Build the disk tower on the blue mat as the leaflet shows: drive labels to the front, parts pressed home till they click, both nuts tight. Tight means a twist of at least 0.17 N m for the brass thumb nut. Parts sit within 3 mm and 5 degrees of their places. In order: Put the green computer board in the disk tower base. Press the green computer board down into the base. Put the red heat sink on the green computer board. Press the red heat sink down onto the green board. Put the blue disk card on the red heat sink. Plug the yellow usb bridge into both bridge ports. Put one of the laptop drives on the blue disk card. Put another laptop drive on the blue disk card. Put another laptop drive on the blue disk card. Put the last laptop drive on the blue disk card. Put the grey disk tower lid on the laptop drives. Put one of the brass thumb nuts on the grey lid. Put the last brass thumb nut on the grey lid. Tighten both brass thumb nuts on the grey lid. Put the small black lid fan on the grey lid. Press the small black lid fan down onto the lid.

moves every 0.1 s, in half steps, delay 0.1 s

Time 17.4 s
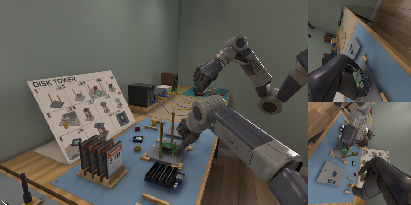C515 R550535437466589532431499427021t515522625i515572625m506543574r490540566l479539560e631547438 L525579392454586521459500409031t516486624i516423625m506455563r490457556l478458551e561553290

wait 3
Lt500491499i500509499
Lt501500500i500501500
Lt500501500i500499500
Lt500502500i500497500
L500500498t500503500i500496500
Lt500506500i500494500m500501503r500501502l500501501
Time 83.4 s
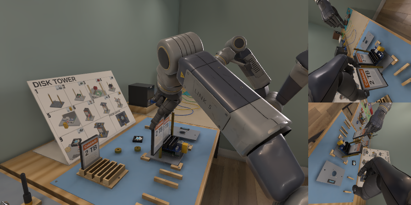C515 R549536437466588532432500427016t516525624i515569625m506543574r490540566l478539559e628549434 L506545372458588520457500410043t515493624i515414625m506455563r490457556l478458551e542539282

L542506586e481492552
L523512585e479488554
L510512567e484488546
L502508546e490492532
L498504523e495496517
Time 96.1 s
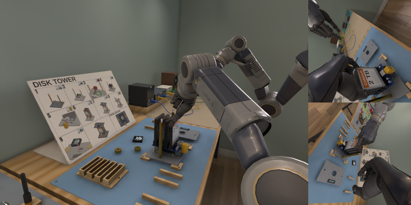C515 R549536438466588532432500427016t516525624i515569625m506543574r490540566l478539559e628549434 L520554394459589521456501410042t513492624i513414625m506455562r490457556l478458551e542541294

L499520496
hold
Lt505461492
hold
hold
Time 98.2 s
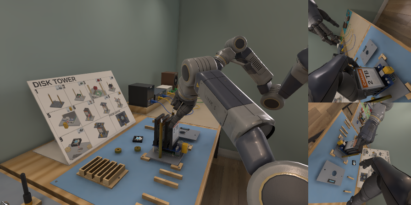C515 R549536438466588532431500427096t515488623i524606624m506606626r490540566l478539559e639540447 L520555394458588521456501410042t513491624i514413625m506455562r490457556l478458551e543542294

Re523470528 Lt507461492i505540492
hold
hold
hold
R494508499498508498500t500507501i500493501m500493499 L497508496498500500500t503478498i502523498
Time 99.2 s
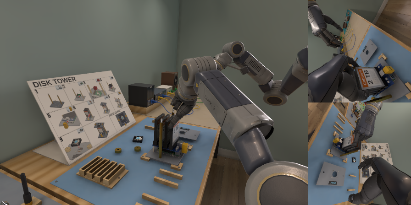C515 R546542438472591530421496439077t516501624i524593626m506594625r490540566l478539559e640540447 L520555394458588521456501410046t513494624i514411625m506455562r490457556l478458551e543542294

R478536500487532498500m500495500 L490456469500496500500t501505500i501496500m500501507r500502504l501502503
R480536500487532498500i500499499m500497499r500500501 L482456444500492500500t501502500m500501509r500503505l501502506
R478534500488532500500t500506500i500499500m500496500 L477460427500488500500t501499500i501502500m500501507r500501506l500500504
R478536500487534498500t501523498i499491500m500489499r500500498l500501498 L475466417500484500500i500503500m500500505l500500502
R478536500487532498500t500498500i500499500m500500501r501500500l500500501 L474476413498482500500r500499503l500500502e516502452
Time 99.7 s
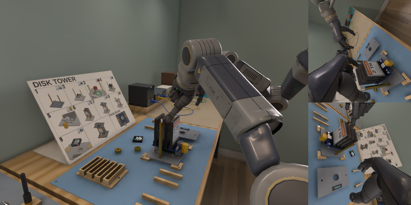C515 R539552438483595526406491467067t515507624i524590625m506588625r490540566l479539559e637545441 L516544383457588519462501408052t514499624i515406625m506457571r490460561l478460556e542540289

R478536502487532498500r500500501l500500501 L474482413498480500500r500500502e520504452
R478536502486532499500m500506500r500500501 L476486413498478500500m500500501r500500502
R478536502486532500500 L476486413500478500500l500500501
R478534504488534500500 L477484417500482500500r500501501
R478536502487534498500e480502491 L480484422498488500500l501500501
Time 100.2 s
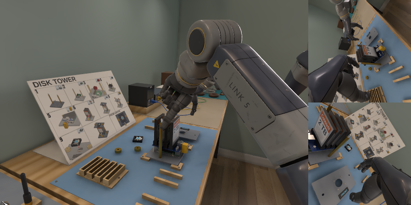C515 R533563439492598516400491502068t515505625i524588625m506588625r490540566l479539560e631550434 L508539357454588510482501402051t515499624i515408625m506457574r490459565l478460558e550543275

R478536502487532498500 L483486440498492500500
R478536504487532498500 L489490459
R480534504487532498500 L496494478
R482532503487530498500 Ll500501501
R486526502490522500500
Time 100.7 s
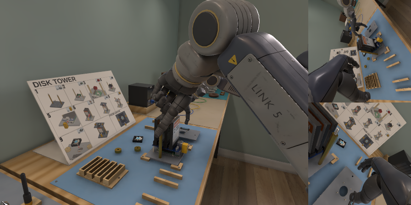C515 R527572439497600506405495531068t515505625i524588625m506589625r490540566l479539560e627550432 L504536345453588507486500401051t515499624i515408625m506457574r490460566l479460559e552542271

R490516502494516501500
R496508501498508500500
hold
hold
hold
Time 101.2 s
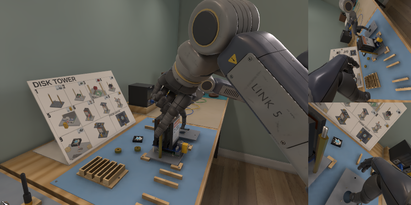C515 R524576439498600501410498543068t515505625i524588625m506589625r490540566l479539560e624550431 L504536345453588507486500401051t515499624i515408625m506457574r490460566l479461560e552542271

R502512500
R502528502
R502532502
R502526500
R502516500
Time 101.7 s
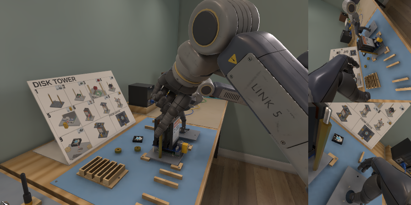C515 R524582440498600501410498543068t515505625i524588625m506589625r490540566l479539560e625551430 L504536345453588507486500401051t515499624i515408625m506457574r490460566l479461560e552542271

hold
hold
Rt500504500i500496500m500496500
Rt500512500i500488500m500488500
Rm500488500
Rt500501500i500500499m500499500
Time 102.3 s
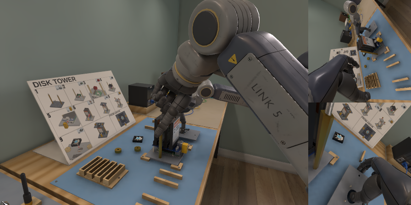C515 R524583440498600501410498543059t515510625i524584626m506584625r490540566l479539560e626552429 L504536345453588507486500401051t515499624i515408625m506457574r490460566l479461560e552542271

Rt501506500i500500499m500500499r500500498l500500499
Rt501515499i499496500m500496499r500500497l501500497
Rt501519498i499492500m500493499r500500497
Rm500492499r500500497l501501497
Rt501520497i500487499m500488498r500500497l501500497
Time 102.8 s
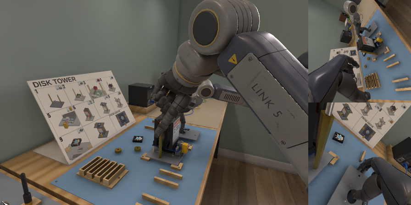C515 R524583440498600501410498542053t515514625i523582625m506582625r490540564l479539557e626552429 L504536345453588507486500401051t515499624i515408625m506457574r490460566l479461560e552542271

Rr500500497l500500498
Rr500500497l500500498
R502496498500502500500t501521496i499489499r500500497l500500498
R502480498500504500500
R501458496500508502500t502521496r500501498l500501498
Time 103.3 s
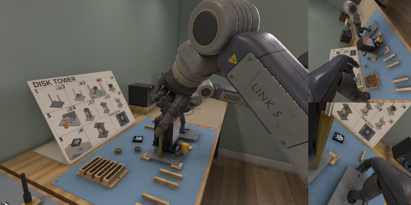C515 R524583439498600501410498543052t514513625i524580625m507581625r490540559l479539553e625552429 L504536345453588507486500401051t515499624i515408625m506457574r490460566l479461560e552542271

R502438489500520502500e476486514
R503426481498528500500
R502418479500532500500r499501499l500501499
R502416479500536498500
R502414477500538498500
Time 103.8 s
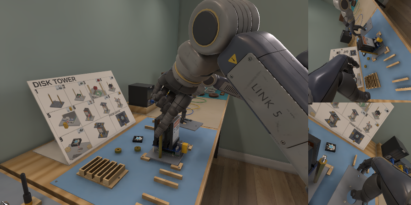C515 R524567436497600502420497560052t515513625i524580625m507581625r490541557l478541552e619548431 L504536345453588507486500401051t515499624i515408625m506457574r490460566l479461560e552542271

R502414477500536500500r500502499l500501500
R504414479500536500500e430454508
R504418479500534498500
R501436484500528498500
R499456484500520500500e460450517
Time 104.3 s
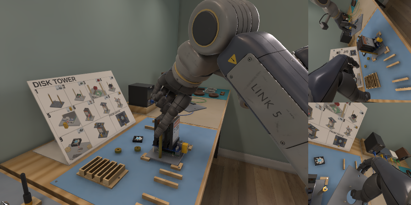C515 R525544430498600502445497583052t515513625i524580625m507581625r490543556l478542551e600538433 L504536345453588507486500401051t515499624i515408625m506457574r490460566l479461560e552542271

R497464484500514500500e472414560
R500466488500516500500e478362591
R505470491498524498500e475344574
R503470485497532496500e468352534
R498472476498536498500e459374497
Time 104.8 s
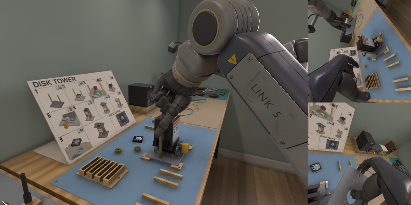C515 R524534426499600503465497593052t515513625i524580625m507580625r490543556l478542551e590503448 L504536345453588507486500401051t515499624i515408625m506457574r490460566l479461560e552542271

R493480471500538500500e462396480
R491488471498536500500e461416466 Le498498500
R491490473498536500500e467430461
R493496473498536500500e465444453
R493502471500536500500e467458449
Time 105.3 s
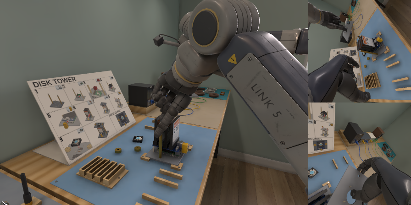C515 R522530419500600503495497600052t515513625i524580625m507580625r490543556l478542551e582483442 L504536345453588507486500401051t515499624i515408625m506457574r490460566l479461560e552542271

R493514471500536500500e468474449
R493530471498536500500e466496447
R493546471498534500500e468512449
R493558471500532500500e472510446
R494552477500526500500e477506451
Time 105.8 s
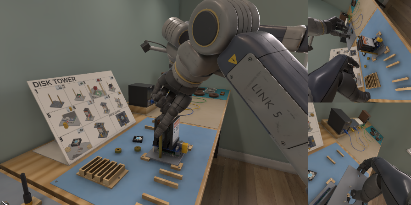C515 R519536411501600503529497596052t515513625i524580625m507580625r490543556l478542551e573478428 L504536345453588507486500401051t515499624i515408625m506457574r490460566l479461560e552542271

R495538485498520500500e483506462
R501520492
hold
R502498502500500500500
hold
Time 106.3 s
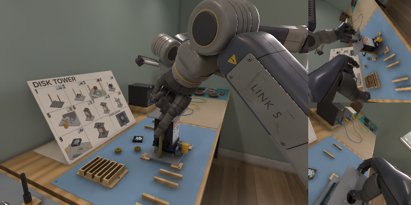C515 R518546407502600502543497590052t515513625i524580625m507580625r490543556l478542551e569479420 L504536345453588507486500401051t515499624i515408625m506457574r490460566l479461560e552542271

hold
hold
R504500501498500502500
R504506501
R504512501
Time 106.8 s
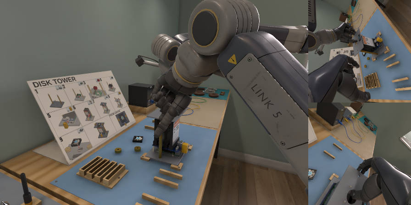C515 R518546407501600502544498590052t515513625i524580625m507580625r490543556l478542551e569479420 L504536345453588507486500401051t515499624i515408625m506457574r490460566l479461560e552542271

R502514502
R502512502
R504506499
hold
hold
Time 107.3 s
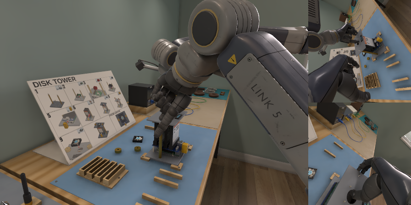C515 R518549407501600502544498590052t515513625i524581626m507580625r490543556l478542551e569481420 L504536345453588507486500401051t515499624i515408625m506457574r490460566l479461560e552542271

R502500502
hold
Lt500501500i501498500m500500504
Lt500505501i504493501m499495523
Lt500510500i506489500m498475543
Lt501511499i507490499m499451543
Lt501508498m500449526
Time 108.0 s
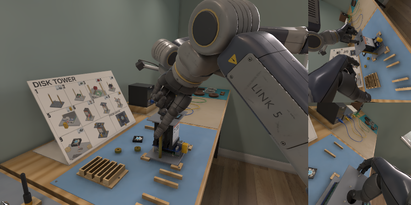C515 R518549407501600502544498590052t515513624i524580626m507580625r490543556l478542551e569481420 L504536345453588507486500401063t515504625i519400626m505451600r490460566l479461560e552542271

Lt500504499i503497499m502464507
Lm502481500
hold
Rt501516498i499492499m499492499 L501498504t500496501i500505501m500505500
Rt500505500i500497500m500497500 L489500520499500496500t500489501i500512500m500512500
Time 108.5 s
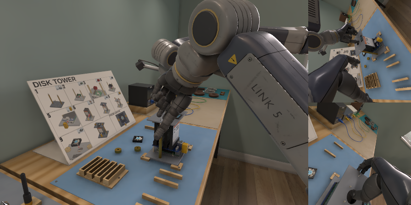C515 R518549407501600502544498590052t515513624i524580626m507580625r490543556l478542551e569481421 L504536345453588507486500401096t515512623i524396625m506395625r490460566l479461560e552542271

R504496501i500498500m500498500r500497510l501497508 L474502539499500492500t500486501i500510500m500512500
R503478504500498500500t500513499i499494500m500494499r500497508l501497507 L458506562498500488500t500487500i500506499m500512500
R501458508500494498500t501522497i499490499m500491498r500499503l501499503e504464499 L449510578499500484500t500488500i500509499m500512500
R503454526499484496500t502524496i499489499m500489498r500500497l501501498e512446510 L450518586499500484500t500488500i500511500m500512500
R505458542499472496500t501517496i499490498m500490498 L453526588500500486500t500487500i500511500m500512500
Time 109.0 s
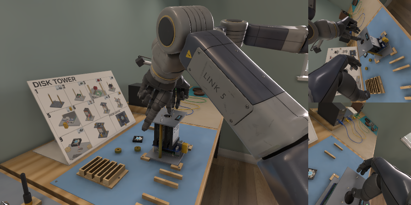C515 R517544409502600502540498592031t516528623i523573625m506574624r490541562l479540557e571474422 L494538360463593505486500401063t515492624i523413625m506415625r490460566l479461560e538534281

R505460550499466494500t501511497i500491498m500491498r500500497l500500498 L459536587500500488500t500489500i500512500m500511500
R503468542499472496500t499487503i501501501m500501502r500500503l500500502 L472536568500500490500t500492500i500506500m500505500
R502484522500486498500l500499502 L490520532t500498500i500505500m500504500
L499504506t500498500i500503500
Rr500500502l500500502 Lt500495499i500504499m500504499l500500499
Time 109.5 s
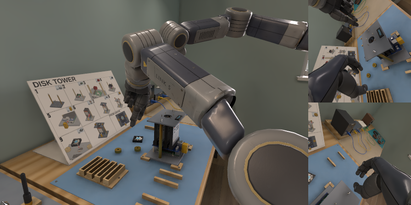C515 R518536418505600502520497598026t516528623i524569625m506569625r490540563l479540556e575469429 L486546376472596504486501401038t515480624i523425626m506427625r490460566l479461560e533530291

R504498497i500501500r500500502l500500502 Lt499500500i500501500m500501500
Rr500500502 Lt499500500m500499500
Rl500500501 Lt500501500
R503498504500498500500r500500501 L503500504i500501500
R503496504 L501502508500500498500i500501500l500500501
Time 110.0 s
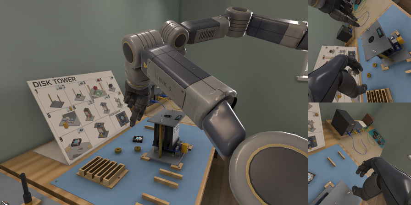C515 R518536418505600502520497598033t515523624i524571625m506571625r490540565l478539559e575469429 L486546376472596505486501401035t515478624i523427626m506428625r490460566l478461559e533530291

R501494506500496500500 L500504512
R501494508500496498500 L500504514
R503488516499486496500 L493522532499502496500
R503478528499474496500 L482544558498502490500
R504476532499466496500 L481562575498500488500
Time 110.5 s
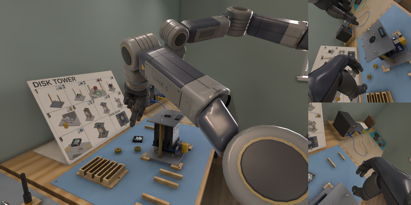C515 R518535420507600502513497599033t515523624i524571625m506571625r490540566l478539559e577467430 L485549380474596505486501401034t515478624i523428626m506428625r490460566l478461560e532529295

R505482526501464494500 L489572573498500488500
R504488513501464494500e519480517 L503578560500500486500
R505494505501464494500 L514580546500500486500
R506496501501464494500 L521568529500500488500
R504498499501464496500 L523552514501500492500
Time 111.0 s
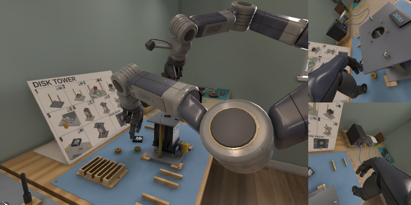C515 R518531426511599505480497598033t515523624i524571625m506571625r490540566l478539559e583462437 L484569397487599503486501401035t515478624i523428626m506428625r490460566l478461560e532527311

R504498501501464496500 L515530505
R504498501501464494500e519488515 L509510503
R506498499503464493500 L502500500500500500500
R506498499503464495500
R504498501503464495500e519516529
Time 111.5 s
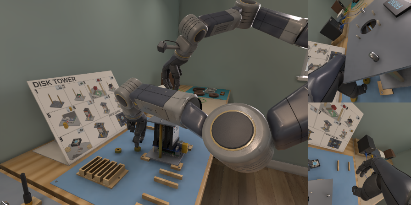C515 R519531426514598511448498585033t515523624i524571625m506571625r490540566l478539559e588459441 L487577400491600503486502401035t515478624i523428626m506428625r490460566l478461560e534529314

R504496501503464495500
R506498501504464497500
R506498501506464497500
R506498499505464495500
R506498499503464495500e523520526
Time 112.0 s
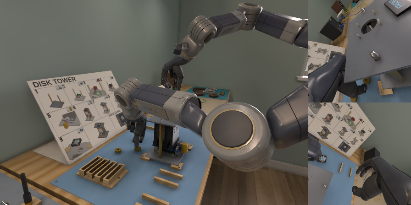C515 R520530427513597520422497562033t515523624i524571625m506571625r490540566l478539559e594460448 L487576400492600503486502401035t515478624i523428626m506428625r490460566l478461560e534529314

R506498501504464497500
R506498501506464497500
R506498501506464497500
R506498499506464499500e527516524
R506498499506464499500e527532528
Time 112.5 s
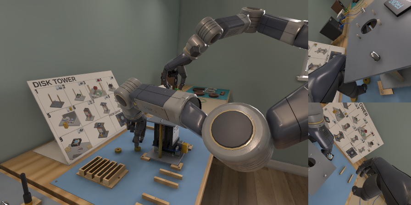C515 R521530428507595529404498528033t515523624i524571625m506571625r490540566l478539559e603463455 L487576400491600503486501401035t515478624i523428626m506428625r490460566l478461560e534529314

R506498501506464499500
R506498501506464499500
R506498501506464499500
R510500500506464499500e532526523
R515500503506464501500e537538526
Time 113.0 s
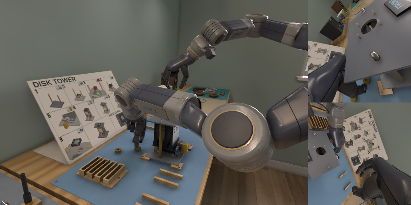C515 R522530428498594535400499498033t515523624i524571625m506571625r490540566l478539559e610467460 L487576400491600503486501401035t515478624i523428626m506428625r490460566l478461560e534529314

R525504506506464501500
R534506510506464501500
R545508512504464501500
R555512514505464503500
R562514517507464503500
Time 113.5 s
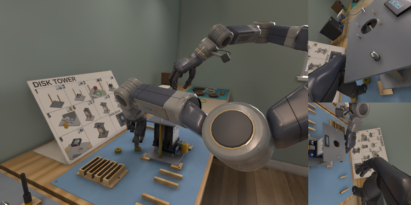C515 R528531431485592537407499464033t515523624i524571625m506571625r490540566l478539559e624473466 L487576400492600503486502401035t515478624i523428626m506428625r490460566l478461560e534529314

R562514519506464501500
R560514520504464501500
R558514518504466501500e583516499 L502498498
R550512516504472501500e562518495
R536508510504478501500e546520496
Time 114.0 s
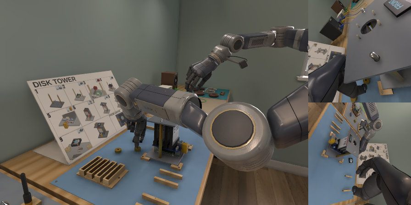C515 R544535436470589534424499435033t515523624i524571625m506571625r490540566l478539559e648477468 L487576400492600503486501401035t515478624i523428626m506428625r490460566l478461560e534529314

R519504505502486502500e526512497
Re504506499
R502498498
hold
hold
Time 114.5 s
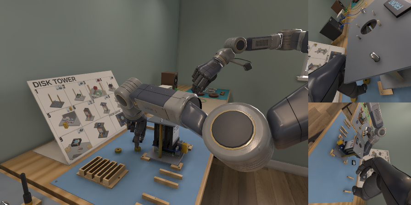C515 R549536438466588532431499427033t515523624i524571625m506571625r490540566l478539559e655480467 L487576400491600503486501401035t515478624i523428626m506428625r490460566l478461560e534529314

hold
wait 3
L500514498
R501498496 L497530496502502500500
L499534496
L500528498
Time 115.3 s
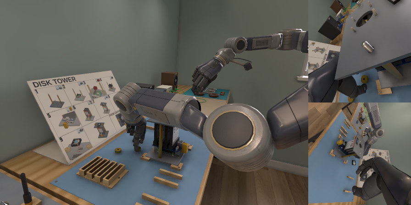C515 R549536438466588532431500428033t515523624i524571625m506571625r490540566l478539559e655480467 L486581400492600503485502401035t515478624i523428626m506428625r490460566l478461560e534530315

L500516500
L502504498
hold
Lt500497500i500505500m500504500
Lt500496500m500505500
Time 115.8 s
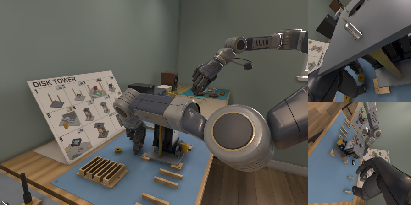C515 R549536438466588532431500427033t515523624i524571625m506571625r490540566l478539559e655480467 L486584400492600503485502401034t515478624i523429626m506428625r490460566l478461560e535530316

Li500506500m500505500
Lt500496500i500506500m500505500
Li500506500m500505500
Lt500497500i500506500m500505500
Lt500496500m500505500
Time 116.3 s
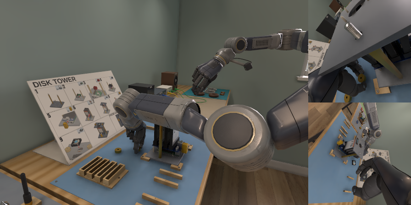C515 R549536438466588532431500427033t515523624i524571625m506571625r490540566l478539559e655480467 L486584400492600504485502401021t515473624i524438626m506436625r490460566l478461560e535530316

Lt500501500i500501499m500505500
L502500498t500497499i500503499m500501499
Lt501491498i499506498m500503498r500499499l501499498
Lt501484496i499508498m500504497r500500497
Lt501488497i499506498m500504498l501499497
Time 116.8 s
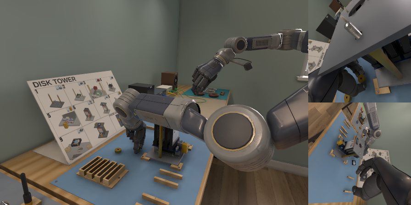C515 R549536438466588532431500427033t515523624i524571625m506571625r490540566l478539559e655480467 L486584400492600503485502401018t515473624i524440625m506439625r490460565l479461559e535530316

Lt501488497i499507498r500500497
Lt502488497m500505498r500500497l500500498
Lr500500497l500500498
Lr500500497l500500498
Lt502487497r500500497l500499498
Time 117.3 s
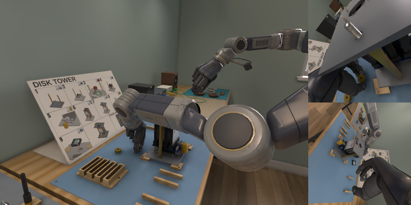C515 R549536438466588532431500427033t515523624i524571625m506571625r490540566l478539559e655480467 L486584400492600504485502401017t515472624i524440626m507439625r490460560l479460555e535530316

L502496498l500499498
L502476498m499506498r500499498l500499498
L500452500t502486496i498508497l500499498e487482494
L500426500r500499499l500499498e481472493
L502406502500502500500t503486496r499499499e479468498
